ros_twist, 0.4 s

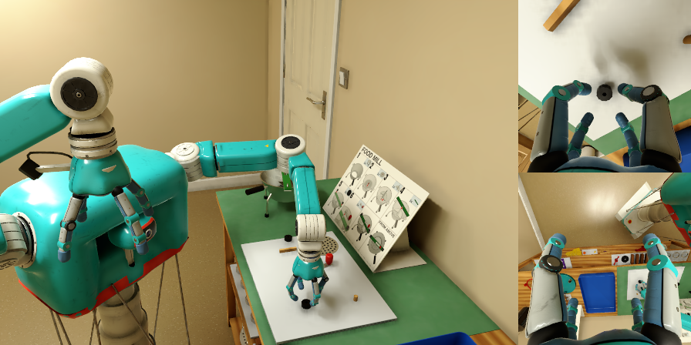R 412 -236 496, 0 0 -100, 0 100 0, 126, tips 0 -73 123, 72 0 123, 0 72 123, -72 0 123. L 491 261 57, 0 0 -100, 56 83 0, 53, tips 0 33 123, 33 0 123, 0 -33 123, -33 0 123. Base. Camera 892 -527 830, -53 74 -42, 82 58 0

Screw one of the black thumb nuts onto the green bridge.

right_twist: {linear: {x: 0.000, y: 0.000, z: 0.000}, angular: {x: 0.00, y: 0.00, z: 0.00}}
right_gripper: {position: 0.126}
right_thumb: {thumb_x: 0.000, thumb_y: 0.000, thumb_z: 0.000}
right_index: {index_x: 0.000, index_y: 0.000, index_z: 0.000}
right_middle: {middle_x: 0.000, middle_y: 0.000, middle_z: 0.000}
right_ring: {ring_x: 0.000, ring_y: 0.000, ring_z: 0.000}
left_twist: {linear: {x: 0.001, y: -0.001, z: -0.003}, angular: {x: 0.00, y: 0.00, z: 0.00}}
left_gripper: {position: 0.053}
left_thumb: {thumb_x: 0.000, thumb_y: 0.000, thumb_z: 0.000}
left_index: {index_x: 0.000, index_y: 0.000, index_z: 0.000}
left_middle: {middle_x: 0.000, middle_y: 0.000, middle_z: 0.000}
left_ring: {ring_x: 0.000, ring_y: 0.000, ring_z: 0.000}
cmd_vel: {linear: {x: 0.000, y: 0.000}, angular: {z: 0.000}}
